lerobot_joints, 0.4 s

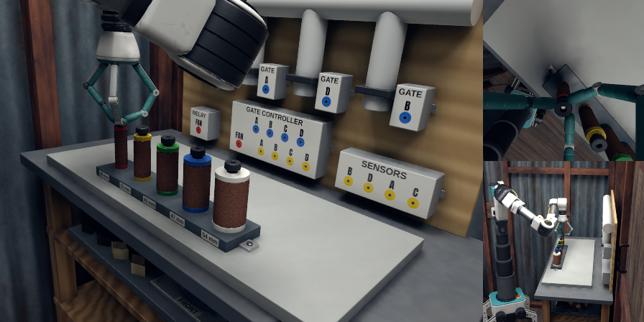R joints 48 49 -56 127 68 -105 166, 462 -195 971, 0 0 -100, -15 -99 0, 21, tips 0 -16 166, 18 2 166, -8 15 166. Torso joints 465. Base. Camera -221 -640 1196, 91 24 -32, 28 -96 7
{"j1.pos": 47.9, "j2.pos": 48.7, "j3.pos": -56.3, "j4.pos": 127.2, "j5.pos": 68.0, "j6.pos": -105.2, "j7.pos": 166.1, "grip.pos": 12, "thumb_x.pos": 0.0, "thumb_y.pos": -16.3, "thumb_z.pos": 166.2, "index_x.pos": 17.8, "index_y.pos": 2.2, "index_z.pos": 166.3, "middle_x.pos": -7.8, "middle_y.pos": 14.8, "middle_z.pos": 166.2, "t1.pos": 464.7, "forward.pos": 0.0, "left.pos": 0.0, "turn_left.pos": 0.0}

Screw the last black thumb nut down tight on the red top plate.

{"j1.pos": 48.4, "j2.pos": 49.0, "j3.pos": -55.6, "j4.pos": 127.8, "j5.pos": 69.2, "j6.pos": -105.7, "j7.pos": 166.0, "grip.pos": 13, "thumb_x.pos": 0.0, "thumb_y.pos": -17.9, "thumb_z.pos": 166.1, "index_x.pos": 18.1, "index_y.pos": 1.6, "index_z.pos": 166.4, "middle_x.pos": -9.0, "middle_y.pos": 15.7, "middle_z.pos": 166.4, "t1.pos": 464.7, "forward.pos": -0.1, "left.pos": 0.1, "turn_left.pos": 0.0}
